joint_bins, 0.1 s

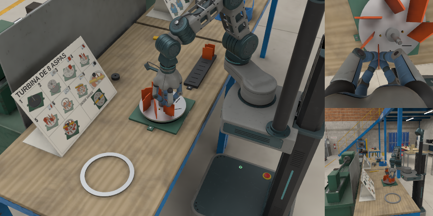R joints 41 -100 16 107 0 57 -156, 375 207 109, 0 0 -100, -82 -58 0, 4, tips 0 -12 156, 11 0 157, 0 11 157, -12 0 156. Torso joints 594. Base. Camera -61 1186 1070, 31 -66 -68, -91 -42 -1

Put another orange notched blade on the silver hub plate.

128 128 129 129 128 127 128 0 128 128 128 128 128 128 128 128 128 128 128 128 128 128 128 128
